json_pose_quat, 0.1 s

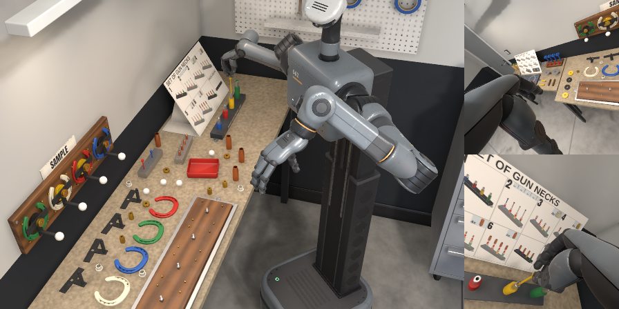R 83 -689 1080, 0 0 -100, 42 -91 -1, 3, tips 17 37 124, 24 56 125, 6 56 125, -13 40 67. L 472 380 1431, 0 0 -100, -100 0 0, 96, tips 17 13 122, 29 -106 123, 6 -107 125, -18 -107 121. Base. Camera 1005 1250 2318, -33 -71 -63, -89 45 -3
{"right": {"position": [0.083, -0.689, 1.080], "rotation": [0.003, -0.977, -0.215, 0.001], "gripper": 0.003, "thumb": [0.017, 0.037, 0.124], "index": [0.024, 0.056, 0.125], "middle": [0.006, 0.056, 0.125], "ring": [-0.013, 0.040, 0.067]}, "left": {"position": [0.472, 0.380, 1.431], "rotation": [0.000, 0.707, -0.707, 0.000], "gripper": 0.096, "thumb": [0.017, 0.013, 0.122], "index": [0.029, -0.106, 0.123], "middle": [0.006, -0.107, 0.125], "ring": [-0.018, -0.107, 0.121]}, "base": [0.000, 0.000, 0.000]}

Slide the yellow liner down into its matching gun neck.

{"right": {"position": [0.083, -0.689, 1.077], "gripper": 0.000, "thumb": [0.017, 0.041, 0.124], "index": [0.023, 0.052, 0.125], "middle": [0.006, 0.051, 0.125]}}
